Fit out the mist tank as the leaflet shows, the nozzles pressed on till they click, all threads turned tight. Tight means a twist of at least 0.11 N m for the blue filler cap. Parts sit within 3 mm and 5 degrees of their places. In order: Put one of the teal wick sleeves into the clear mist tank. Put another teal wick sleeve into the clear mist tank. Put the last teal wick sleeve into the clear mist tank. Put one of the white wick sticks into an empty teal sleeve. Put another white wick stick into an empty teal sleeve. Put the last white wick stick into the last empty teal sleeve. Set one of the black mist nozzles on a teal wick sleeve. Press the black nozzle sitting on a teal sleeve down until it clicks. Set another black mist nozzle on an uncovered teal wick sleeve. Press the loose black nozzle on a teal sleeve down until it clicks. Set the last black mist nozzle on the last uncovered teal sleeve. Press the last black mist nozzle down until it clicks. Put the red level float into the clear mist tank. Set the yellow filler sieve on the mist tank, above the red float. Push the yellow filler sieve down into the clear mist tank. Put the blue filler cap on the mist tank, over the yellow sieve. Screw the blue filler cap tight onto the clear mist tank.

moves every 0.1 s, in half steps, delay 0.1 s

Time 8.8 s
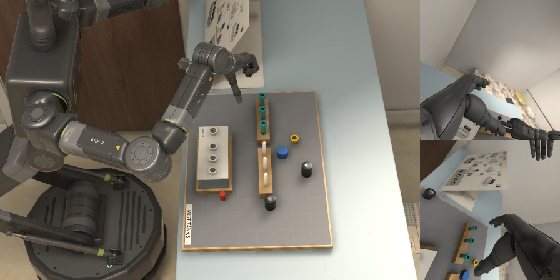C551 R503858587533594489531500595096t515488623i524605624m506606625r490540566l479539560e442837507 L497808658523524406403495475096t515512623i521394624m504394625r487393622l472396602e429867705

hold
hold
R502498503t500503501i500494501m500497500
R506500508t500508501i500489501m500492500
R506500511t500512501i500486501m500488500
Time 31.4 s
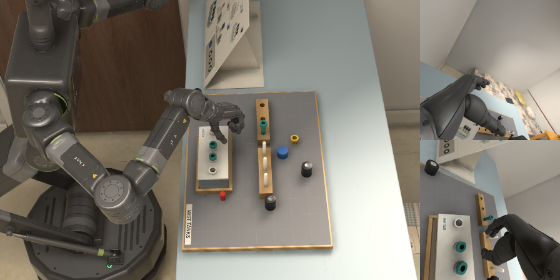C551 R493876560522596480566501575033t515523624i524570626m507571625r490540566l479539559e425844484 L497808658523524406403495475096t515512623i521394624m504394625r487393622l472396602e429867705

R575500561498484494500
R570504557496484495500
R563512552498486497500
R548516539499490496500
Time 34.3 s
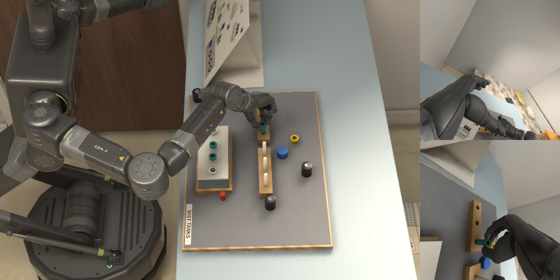C551 R515888577529594482553500585017t515527625i524560625m507557626r490540566l479539559e441850504 L497808658523524406403495475096t515512623i521394624m504394625r487393622l472396602e429867705

Rt501513497i499495499m499497497r500500497l501500497
Rm499495498
Rt500508498m499496498r500500497l501500497
Rm500496498r500500497
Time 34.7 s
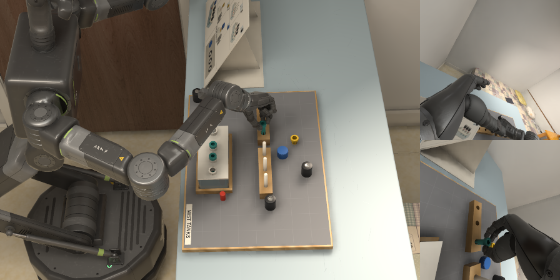C551 R515888577529594482553500585014t515530624i524560626m506558625r490540563l479539557e441850504 L497808658523524406403495475096t515512623i521394624m504394625r487393622l472396602e429867705

Rl500500498
Rr500500497l500500498
R499490498
R499476498r500501497l500501498
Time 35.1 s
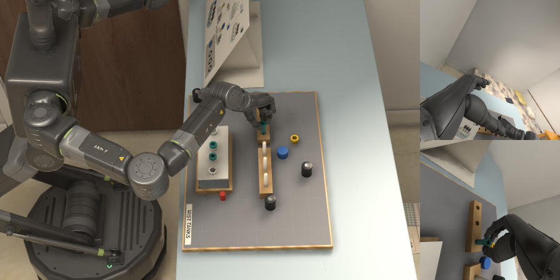C551 R515888577529594482553500585014t515529624i524560626m506558625r490540560l479539554e441850504 L497808658523524406403495475096t515512623i521394624m504394625r487393622l472396602e429867705

R499458498
R497444500
R490438490500504500500
R472446474500508500500r500501499l500501499
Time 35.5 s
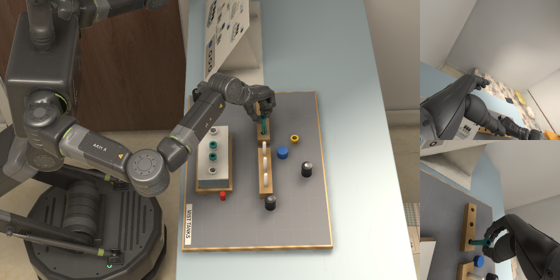C551 R515879577529594482554500584014t515529624i524560626m506558625r490541558l479540552e441847505 L497808658523524406403495475096t515512623i521394624m504394625r487393622l472396602e429867705

R453454450500514500500
R437458432500516500500
R427462423501518502500t501509498i499494498r499501499l500501499
R423468421501518502500t501510498e437484430
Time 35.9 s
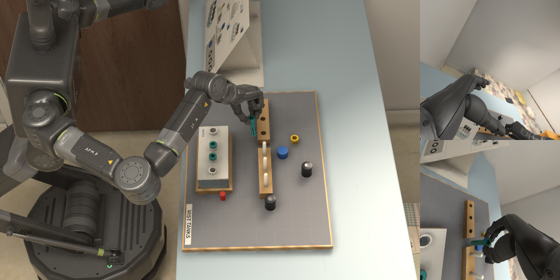C551 R505870566527594479562500579014t515529624i524560626m506558625r490541557l478541552e436842496 L497808658523524406403495475096t515512623i521394624m504394625r487393622l472396602e429867705

R424472419501516502500t501512497i499493498m500495498r499501499e433484433
R424474419501516502500r500501499
R424480422500516503500
R428486427500516503500
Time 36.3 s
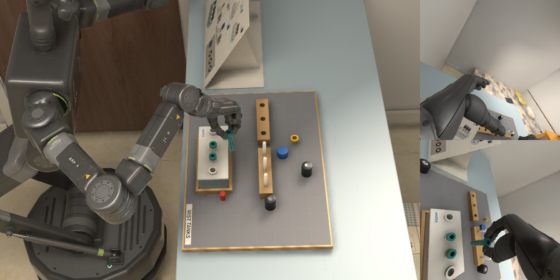C551 R489865549524594477571499571014t514529624i524559626m507558625r490543556l478542551e422840481 L497808658523524406403495475096t515512623i521394624m504394625r487393622l472396602e429867705

R439496438501512502500
R460506458500506500500
R477510477t501510498i499494498m500496499
R491506492t501508498i499495498m500497499
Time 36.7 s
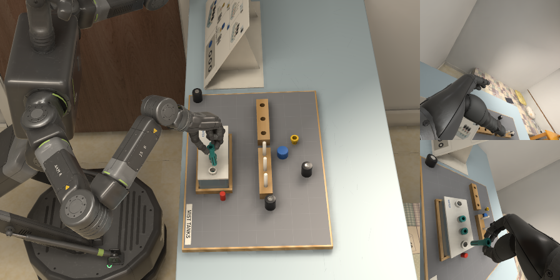C551 R479865538522594476575499566014t514530624i524559626m507558625r490543556l478542551e408841472 L496807658523524406403495475096t515512623i521394624m504394625r487393622l472396602e429867705

hold
hold
hold
R497498500
hold
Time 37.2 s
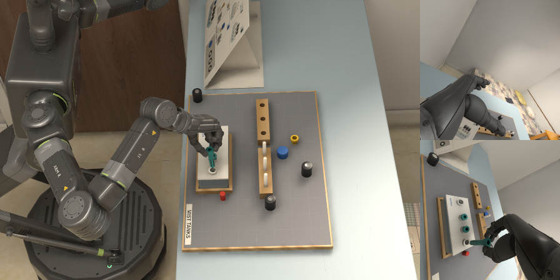C551 R478865537522594476575500566014t514529624i524559625m507558625r490543556l478542551e407841471 L497808658523524406403495475096t515512623i521394624m504394625r487393622l472396602e429867705

R500504500500500503500
R504514502501500507500
R504518502502500509500
R501516502501500507500
R500510500
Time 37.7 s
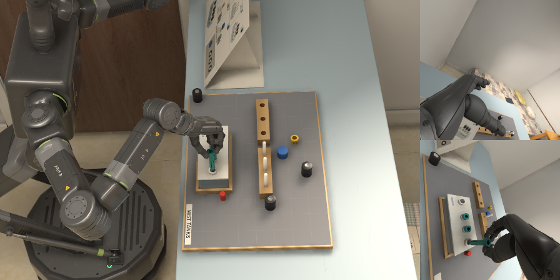C551 R479868537518595476575502566014t514529624i524559625m507558625r490543556l478542551e408842472 L497808658523524406403495475096t515512623i521394624m504394625r487393622l472396602e429867705

R498510501
R497508500
hold
hold
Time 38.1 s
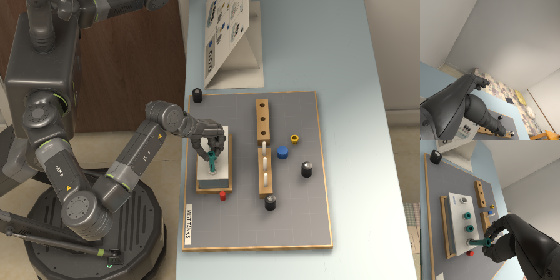C551 R479871537517596476575504566014t514529624i524559625m507558625r490543556l478542551e408843472 L497808658523524406403495475096t515512623i521394624m504394625r487393622l472396602e429867705

hold
R498510501
R498526501
R497538500
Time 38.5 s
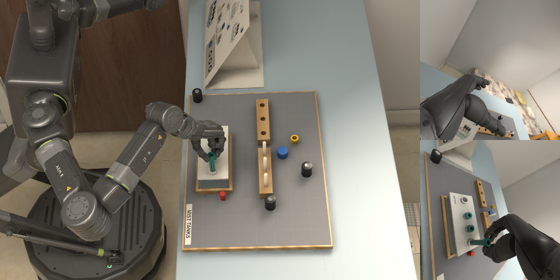C551 R479873537517596476575504566014t514529624i524559625m507558625r490543556l478542551e408843472 L497808658523524406403495475096t515512623i521394624m504394625r487393622l472396602e429867705

R497542500
R498540501
R498538501
R497530500
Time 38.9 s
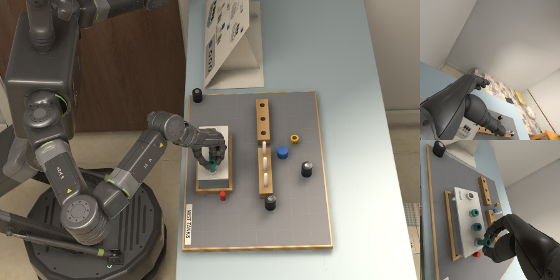C551 R479881537517596476575504566014t514529624i524559625m507558625r490543556l478542551e407846471 L497808658523524406403495475096t515512623i521394624m504394625r487393622l472396602e429867705

R497520500t501506499i499496499m499498499
Rt500502500i500499500m500499500
Rt500499500i500501500m500501500
R500498500t500499500i500501500
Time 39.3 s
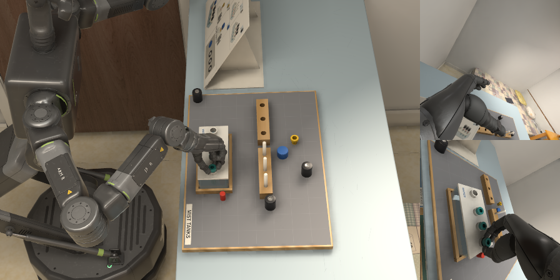C551 R479885537517596476575504566016t514528625i524560626m506559626r490543556l478542551e406847471 L497808658523524406403495475096t515512623i521394624m504394625r487393622l472396602e429867705

Rt500498500i500502500m500502500
Rt500498500i500503500m500503500
Rt500495500i500506500m500507500r500499501l500499501
Rt501497500i500506500m500508500r500499502
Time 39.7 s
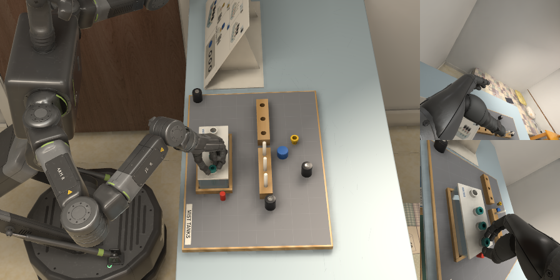C551 R479885537517596476575504566021t514526625i524563626m507561626r490543556l478542551e406847471 L497808658523524406403495475096t515512623i521394624m504394625r487393622l472396602e429867705

Rt501500500r500498506l501498505
Rm500502500r500499505l501499504
Rl501499506
Rr500500502
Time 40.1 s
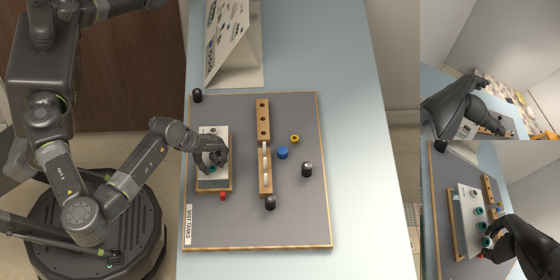C551 R479885537517596476575504566028t515525625i524568626m507568626r490541561l479540555e406847471 L497808658523524406403495475096t515512623i521394624m504394625r487393622l472396602e429867705

Rr500500502l500499504
Rr500500502l500500502
Rr500500502
Rr500500502
R497488500e500490500
R497472500r500500502
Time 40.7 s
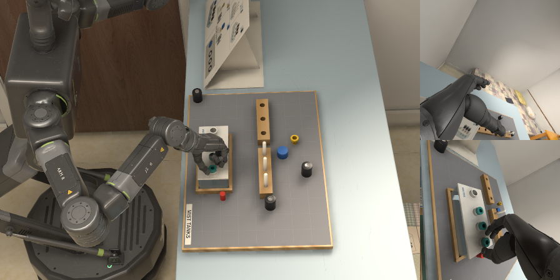C551 R479885537517596476575504566027t515525625i524568626m507568626r490541565l478539560e406847471 L497808658523524406403495475096t515512623i521394624m504394625r487393622l472396602e429867705

R509462498t500504499i500498499m500498499r500500501
R528462493502498499500t500508498i500496499m500496499r500500499l500500499
R554468488500498497500t500503500i500499500m500499500r500499500l501500500
R578472482499496496500t500504499i500498500m500498499r500500499l501500499
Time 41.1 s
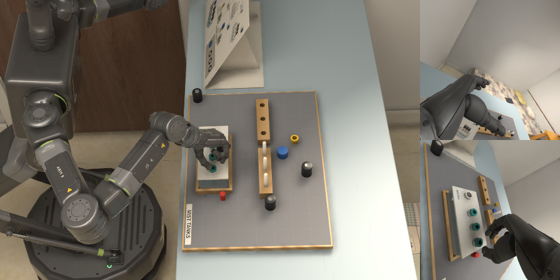C551 R482879537517596476575503566022t515529624i524566625m507566625r490541566l478539559e407845472 L496808658523524406403495475096t515512623i521394624m504394625r487393622l472396602e429867705

R588482479499496496500t501507498i499496499m499497499r500500497l500500497
R591488477499496496500t500498500i500499500m500500501r500500501l500500501
R587496478500496497500m500501501e542498528
R579504481500496497500r500500502l500500502e539498528
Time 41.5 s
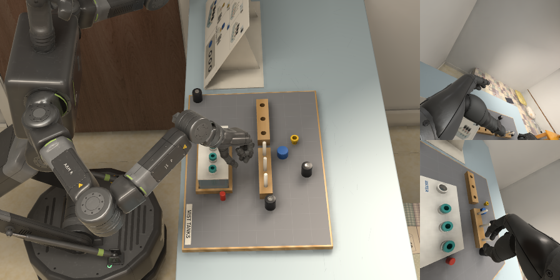C551 R500875533520595476573502568014t516534623i523563624m506563624r490540564l479539558e416845477 L497808658523524406403495475096t515512623i521394624m504394625r487393622l472396602e429867705

R562510485499496496500t500498501
R541516491
R521512494
R506506498
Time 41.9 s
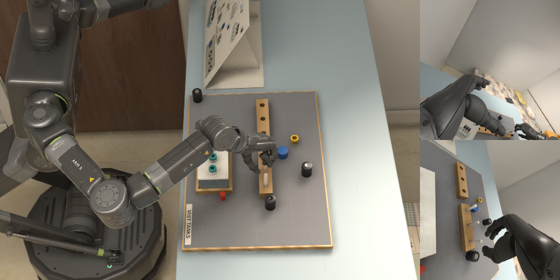C551 R513878530522595477572501570021t515529624i524564625m506565625r490540566l478539560e423845482 L497808658523524406403495475096t515512623i521394624m504394625r487393622l472396602e429867705

hold
hold
hold
R497510500
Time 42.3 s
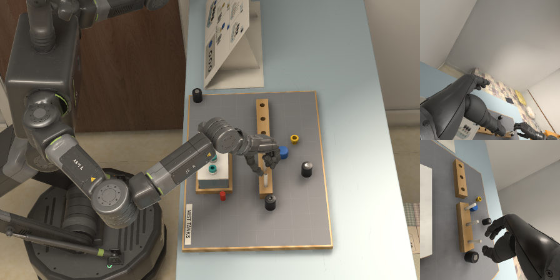C551 R514879530522595477572500570021t515529624i524564625m506565625r490540566l478539560e423846482 L497808658523524406403495475096t515512623i521394624m504394625r487393622l472396602e429867705

R496520498
R496526498
R496524498
R497524500
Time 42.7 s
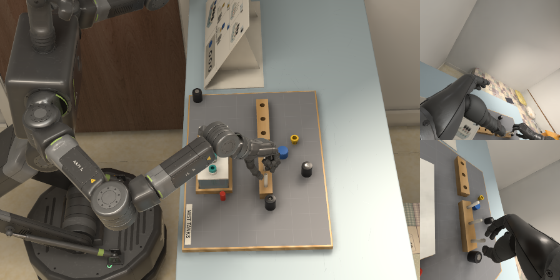C551 R514883529522595477572500570021t515529624i524564625m506565625r490540566l478539560e422847482 L497808658523524406403495475096t515512623i521394624m504394625r487393622l472396602e429867705

R498518501
R498512501
hold
hold
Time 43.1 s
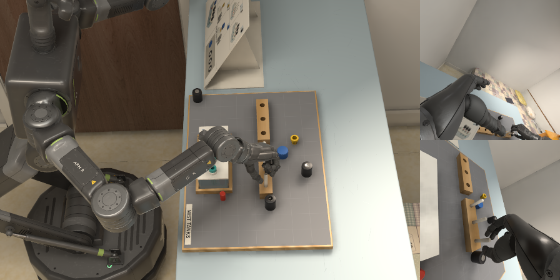C551 R514887529522595477572500570021t515529624i524564625m506565625r490540566l478539560e422849481 L497808658523524406403495475096t515512623i521394624m504394625r487393622l472396602e429867705

Rt500503500i500498500m500497500
Rt500505500i500496500m500495500
Rt500505500i500496500m500495500
Rt500505500i500496500m500495500
Rt500504500i500496500m500495500
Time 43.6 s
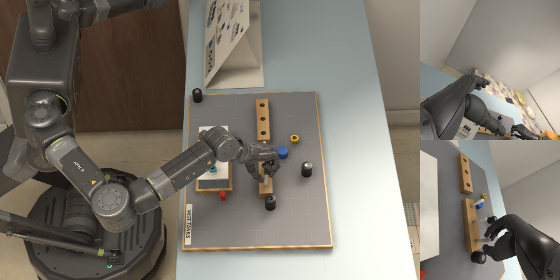C551 R514887529522595477572500570013t515533624i524561625m506561625r490540566l478539560e422849481 L497808658523524406403495475096t515512623i521394624m504394625r487393622l472396602e429867705

Rt500504500i500496500m500495500
Rt500504500i500495500m500495500
Rt500505500i500495500m500495500
Rt500502499i500499499m500499499
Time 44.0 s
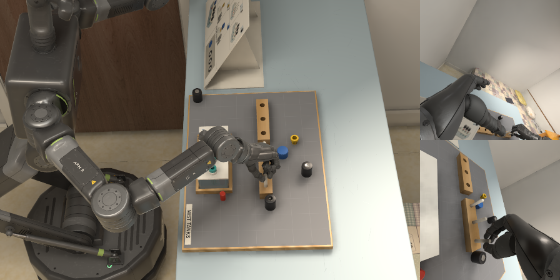C551 R514887529522595477572500570004t515537625i524557626m506555626r490540566l478539560e422849481 L497808658523524406403495475096t515512623i521394624m504394625r487393622l472396602e429867705

Rt500507497i499498498m500498498r500500499l500500499
Rt501511496i498496498m499496497r500500497l501500497
Rt501512496
Rt501510497i499494498r500500497
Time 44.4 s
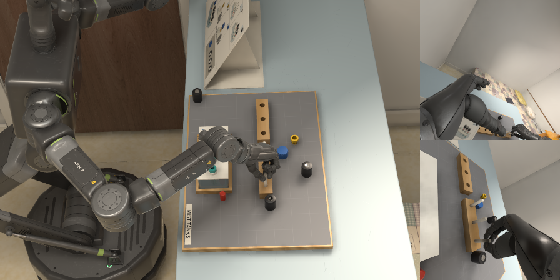C551 R514887529522595477572500570002t515539624i524557625m506554625r490540565l478539559e422849481 L497808658523524406403495475096t515512623i521394624m504394625r487393622l472396602e429867705

Ri499493498m500496498r500500497l501500498
Rl500500498
Rr500500497l500500498
Rr500500497l500500498
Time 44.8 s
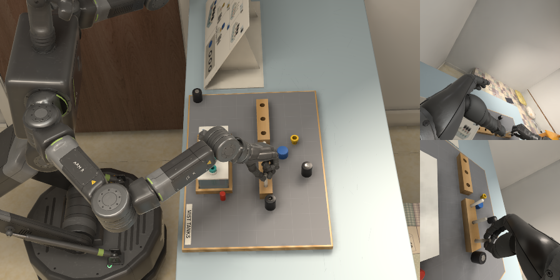C551 R514887529522595477572500570001t515539624i524557626m506553625r490540561l479540555e422849481 L497808658523524406403495475096t515512623i521394624m504394625r487393622l472396602e429867705

hold
R497490500r500501497l500501498
R497476500
R498456501
R498442501m500497499r499501499l500501499
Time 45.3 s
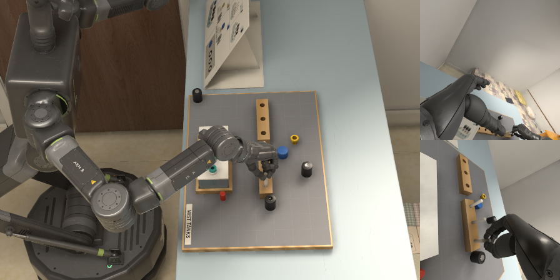C551 R514885529522595477572500570001t515539624i524557626m506553625r490541557l479540553e422848481 L497808658523524406403495475096t515512623i521394624m504394625r487393622l472396602e429867705

R487438503503500500500
R468446507t501510497i498492497r500501499l500501499
R443452512504498502500e475480481
R421454516507498502500e461482472
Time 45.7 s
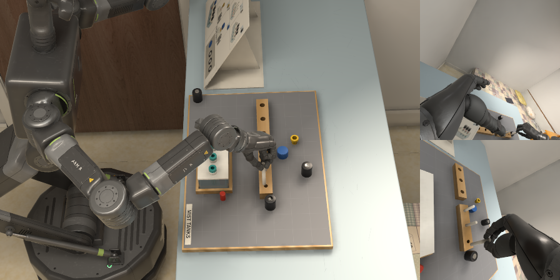C551 R512874530522595478572499570000t515540624i524557626m506553625r490542556l478541552e422845481 L497808658523524406403495475096t515512623i521394624m504394625r487393622l472396602e429867705

R408458519508498504500t502509497m500497499r499502499e453486469
R402464521508498504500
R405472521508498504500
R411480519508498504500
